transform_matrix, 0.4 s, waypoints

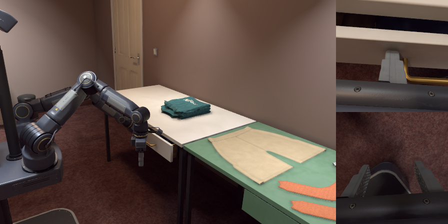R 462 -430 862, 0 0 -100, -50 -87 0, 70. L 770 130 720, 75 1 -66, 0 -100 0, 0. Base. Camera -54 -1399 1491, 53 78 -33, 83 -56 2
right matrix: 0.867 -0.499 0.002 0.462 -0.499 -0.867 0.002 -0.430 0.001 -0.003 -1.000 0.862; gripper: 0.070
left matrix: 0.657 0.004 0.754 0.770 0.000 -1.000 0.006 0.130 0.754 -0.004 -0.657 0.720; gripper: 0.000
base: 0.000 0.000 0.000

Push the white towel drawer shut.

right matrix: 0.867 -0.499 0.001 0.463 -0.499 -0.867 0.002 -0.430 0.000 -0.003 -1.000 0.861
left matrix: 0.642 0.002 0.767 0.786 0.000 -1.000 0.002 0.129 0.767 -0.001 -0.642 0.722
